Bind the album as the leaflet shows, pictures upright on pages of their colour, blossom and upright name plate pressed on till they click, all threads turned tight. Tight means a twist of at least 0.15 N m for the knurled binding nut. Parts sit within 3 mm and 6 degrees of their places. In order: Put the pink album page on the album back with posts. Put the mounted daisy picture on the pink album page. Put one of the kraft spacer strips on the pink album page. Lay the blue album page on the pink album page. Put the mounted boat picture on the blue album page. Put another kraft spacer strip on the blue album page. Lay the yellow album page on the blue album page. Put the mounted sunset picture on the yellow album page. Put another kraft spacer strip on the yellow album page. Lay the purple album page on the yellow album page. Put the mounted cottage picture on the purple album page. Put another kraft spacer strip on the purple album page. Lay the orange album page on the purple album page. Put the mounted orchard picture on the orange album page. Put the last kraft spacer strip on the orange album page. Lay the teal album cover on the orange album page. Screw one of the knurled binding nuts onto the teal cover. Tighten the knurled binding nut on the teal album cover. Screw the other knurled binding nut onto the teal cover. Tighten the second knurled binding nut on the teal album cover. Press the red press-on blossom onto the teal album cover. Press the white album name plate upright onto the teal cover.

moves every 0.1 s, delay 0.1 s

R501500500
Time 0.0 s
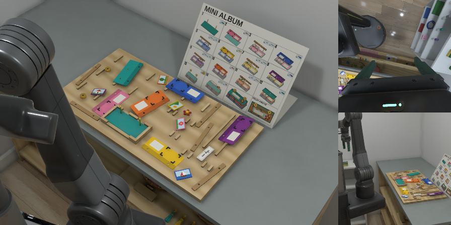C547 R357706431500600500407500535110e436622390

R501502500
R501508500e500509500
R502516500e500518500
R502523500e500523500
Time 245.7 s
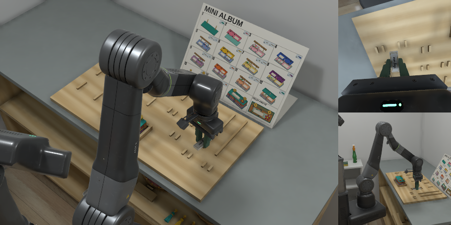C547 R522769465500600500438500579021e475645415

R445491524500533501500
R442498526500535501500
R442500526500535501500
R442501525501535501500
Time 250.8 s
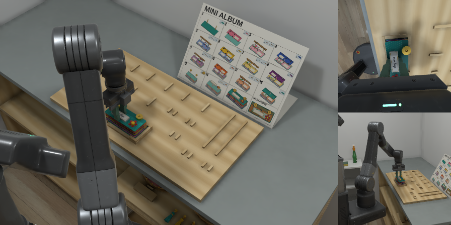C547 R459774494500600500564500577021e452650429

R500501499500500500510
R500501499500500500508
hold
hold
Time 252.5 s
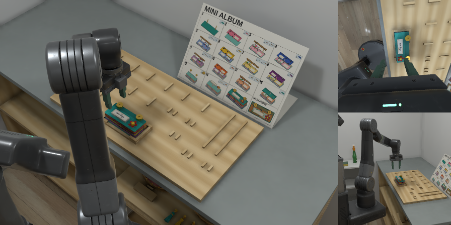C547 R458748486500600500564500577059e454642406

hold
hold
hold
hold
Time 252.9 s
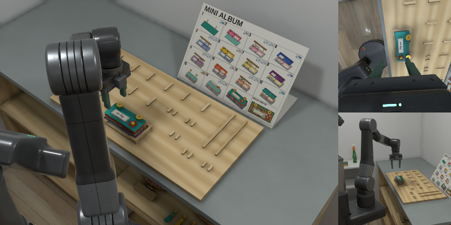C547 R458747485500600500564500577059e454641405

hold
hold
hold
hold
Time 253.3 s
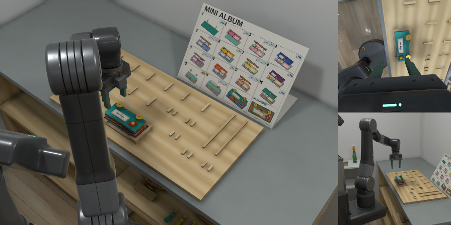C547 R458747485500600500564500577059e454641406

hold
hold
hold
hold
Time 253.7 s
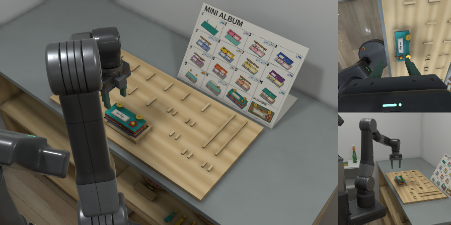C547 R458747485500600500564500577059e454641406

done
